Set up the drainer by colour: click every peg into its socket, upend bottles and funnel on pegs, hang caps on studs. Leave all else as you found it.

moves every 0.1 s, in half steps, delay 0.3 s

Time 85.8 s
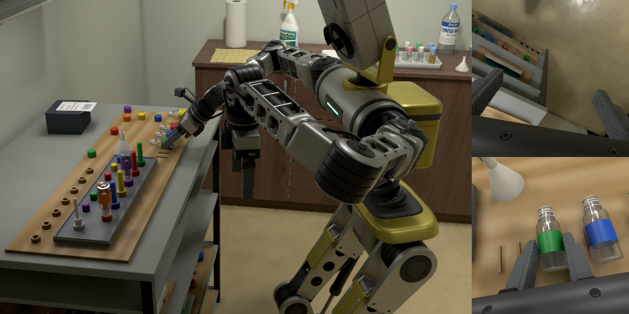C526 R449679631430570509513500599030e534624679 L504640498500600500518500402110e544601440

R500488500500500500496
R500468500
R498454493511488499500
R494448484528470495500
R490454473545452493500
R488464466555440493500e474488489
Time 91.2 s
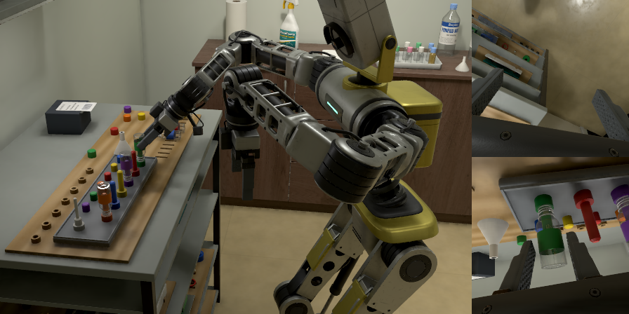C526 R436662593430572497504500400039e507612658 L504640498500600500518500402110e544601440

R518488533457546499500
R512506544447558499500
R509514548445562498500
R506518549442564500500e532516529
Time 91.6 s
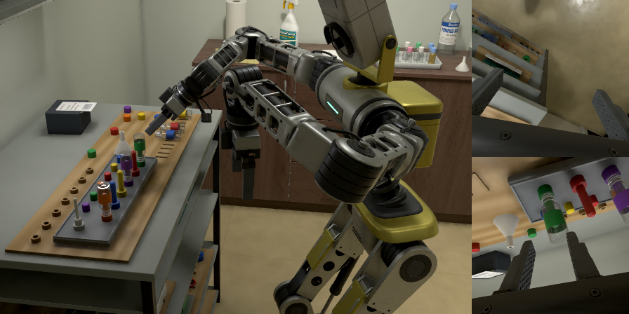C526 R443652597430571498488485402039e511610663 L504640498500600500518500402110e544601440

R507518547442564502500e531512524
R507518547440564501500
R506518549440564501500
R506516549442566502500
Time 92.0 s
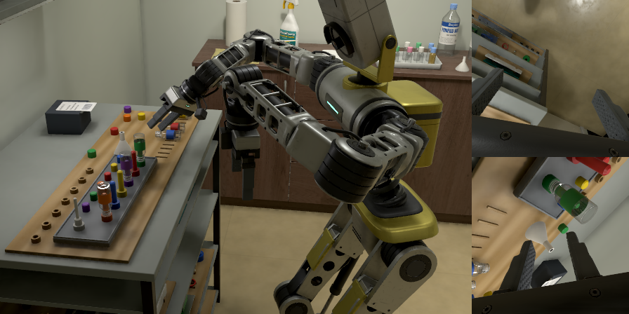C526 R445655606430571500452453426039e517614669 L504640498500600500518500402110e544600440

R509518548442566502500
R507518547441564504500
R507518547441564504500
R508516549441564504500
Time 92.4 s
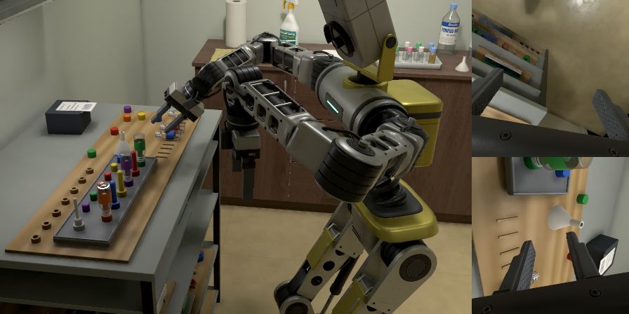C526 R446659616430571503430431482039e525617675 L504640498500600500518500402110e544600440

R506516549441564506500
R507518547441564506500
R507518547441564506500
R507516547441564506500
